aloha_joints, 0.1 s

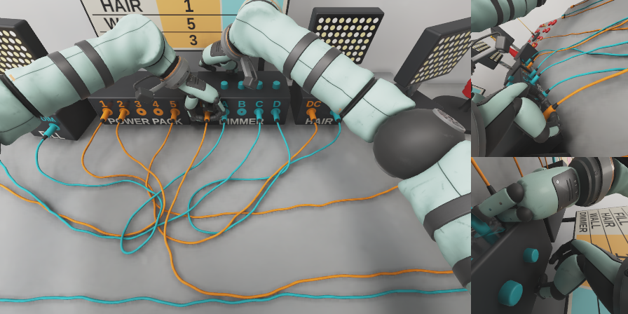R joints 98 24 -49 57 77 -64 -19, 753 33 891, 56 -14 -82, 26 97 1, 14, tips 16 20 91, 14 57 91, 5 36 62. L joints 96 46 -66 69 134 -77 -28, 638 64 835, 2 0 -100, -4 100 0, 5, tips 18 -27 89, 16 -51 91, 6 -38 52. Torso joints 113. Base. Head 0 34. Camera 245 0 1202, 61 0 -79, 0 -100 0
[1.675, 0.798, -1.152, 1.208, 2.339, -1.348, -0.492, 0.06, 0.018, -0.027, 0.089, 0.016, -0.051, 0.091, 0.006, -0.038, 0.052, 1.705, 0.419, -0.863, 0.992, 1.346, -1.118, -0.340, 0.17, 0.016, 0.020, 0.091, 0.014, 0.057, 0.091, 0.005, 0.036, 0.062, 0.113, 0.000, 0.000, 0.000, -0.002, 0.592]

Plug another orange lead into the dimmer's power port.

[1.674, 0.797, -1.152, 1.206, 2.340, -1.348, -0.492, 0.10, 0.018, -0.026, 0.089, 0.016, -0.053, 0.090, 0.006, -0.038, 0.052, 1.703, 0.419, -0.863, 0.992, 1.346, -1.117, -0.341, 0.15, 0.015, 0.022, 0.090, 0.014, 0.057, 0.092, 0.005, 0.036, 0.062, 0.113, 0.000, 0.000, 0.000, -0.005, 0.589]
